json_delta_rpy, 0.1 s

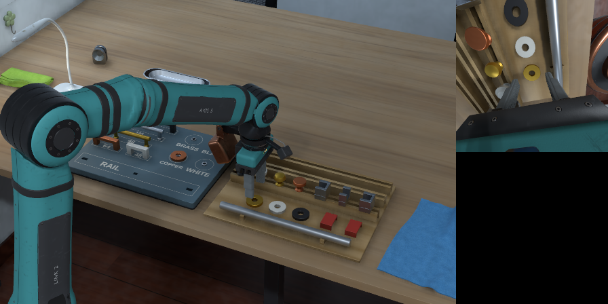R 591 -302 811, 0 0 -100, -99 16 0, 54. Camera -801 -661 1935, 78 24 -58, 28 -96 -2

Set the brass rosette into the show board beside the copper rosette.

{"arm": {"position": {"x": 0.1, "y": 0.0, "z": -8.5}}}
